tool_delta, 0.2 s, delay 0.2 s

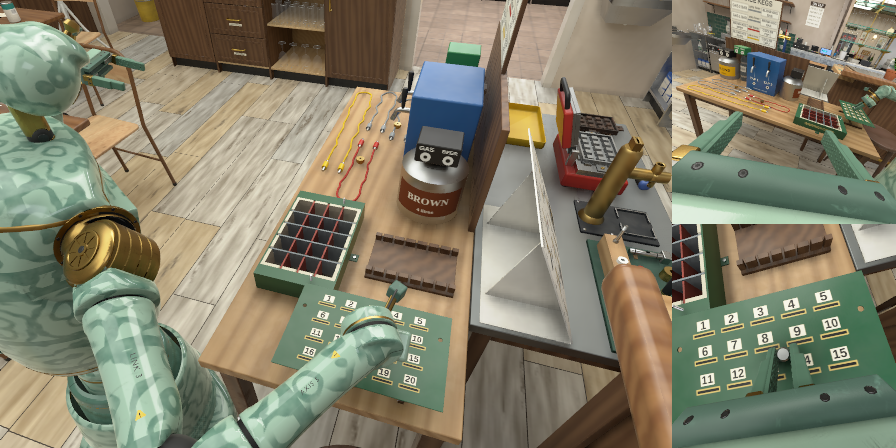R 82 672 382, 15 86 48, 96 0 -29, 17. L -543 437 1016, 97 21 -7, -7 1 -100, 110. Base. Camera 769, 0 69 72, 100 0 0

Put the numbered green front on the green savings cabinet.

R556474491489500521483 L500500500
